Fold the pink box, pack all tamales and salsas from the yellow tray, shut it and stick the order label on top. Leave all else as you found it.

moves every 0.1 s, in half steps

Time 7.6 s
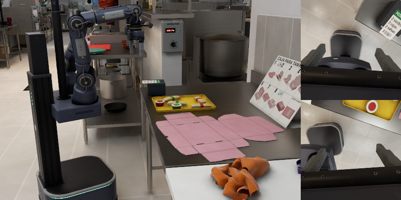C516 R481571709500600500548500412110e404523696 L470572806500600500548500412110e395528820

R497498501 L497498501
B500498499
B499494498
B498488496
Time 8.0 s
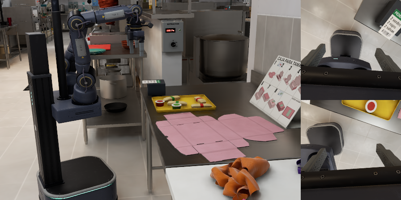C516 R481571707499600500547500412110e405523695 L471572804500600500548500412110e395528819

B497482494
B496475492
B495470491
B494464489
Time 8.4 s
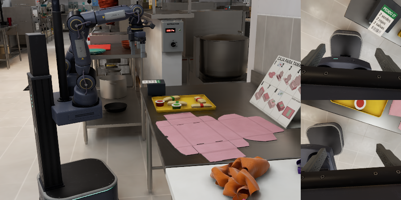C516 R484571693499600500545500411110e407523684 L476572790500600500545500411110e400528809

B493459487
B492454486
B491450484
B490446482
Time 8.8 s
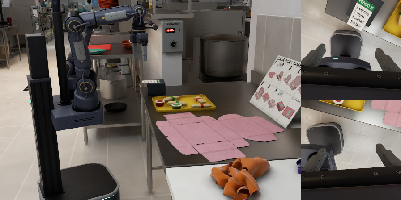C516 R487571668499600500541500409110e409523664 L484572765500600500541500409110e408528788

B490441481
B489438481
B489435479
B488433478
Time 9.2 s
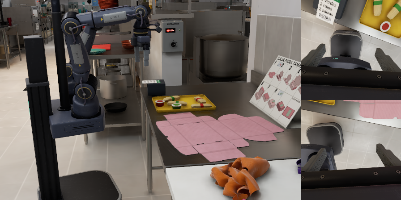C516 R490571634500600500535500406110e412523636 L493572731500600500536500407110e418528760

B488430478
B487428478
B487427477
B487428476
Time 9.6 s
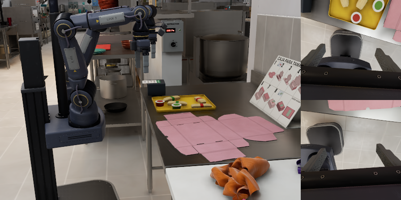C516 R490571601499600500530500405110e413523603 L499572698500600500530500405110e428528727

B487428477
B487430478
B487431478
B488433478
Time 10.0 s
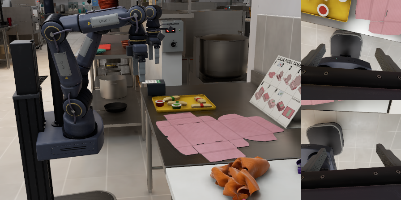C516 R488571558500600500522500402110e411523570 L504572654500600500522500403110e435528692

B489435479
B489437480
B489440481
B490446483
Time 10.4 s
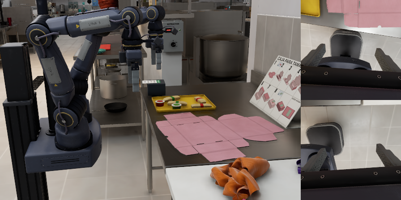C516 R484571525499600500516500401110e408523541 L506572620500600500516500401110e439528662

B491448484
B492454485
B493458486
B494464488
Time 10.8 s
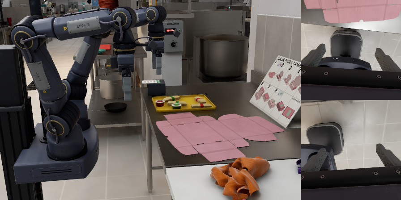C516 R480571501500600500512500401110e405523519 L506572594500600500512500401110e441528638

B495469490
B496474492
B497480494
B498486496
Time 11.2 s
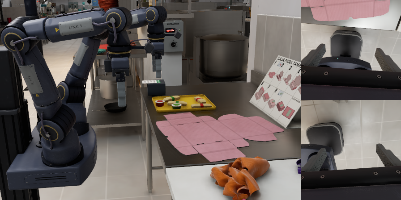C516 R478571488500600500510500400110e402523507 L506572581500600500510500400110e442528625

B499493498
hold
hold
hold
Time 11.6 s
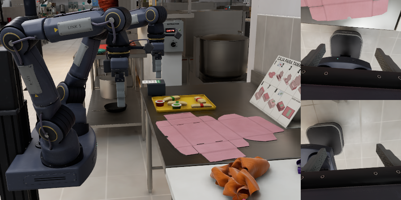C516 R477571488500600500509500400110e402523505 L506572581500600500510500400110e442528623

hold
hold
R498504503e500506500 L498506503e500506500
R498516503e500520500 L498518503e500520500
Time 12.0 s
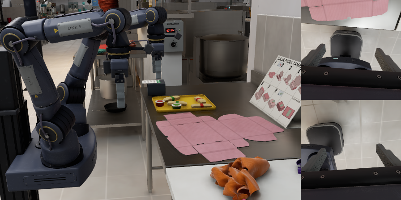C516 R477572488500600500509500400110e402524505 L506573580500600500510500400110e442528623

R497532501e500534500 L499530502e500534500
R497544501e500540500 L497542501e500540500
R498552503e499542502 L496552502e498540503
R498546503e500542500 L496546502e499540502
